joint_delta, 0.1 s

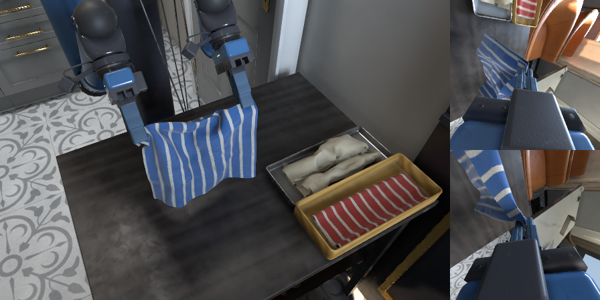R joints -7 11 138 -5 -106 -86, 530 -177 304, 68 0 -73, 73 1 68, 10. L joints -28 15 130 -19 -105 105, 532 57 297, 68 0 -74, 74 -1 68, 3. Torso joints 650. Base. Camera 1011 -237 790, -58 30 -76, 46 89 -1

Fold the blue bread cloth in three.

R483511506487497507499 L513502523500495484502 B500500500
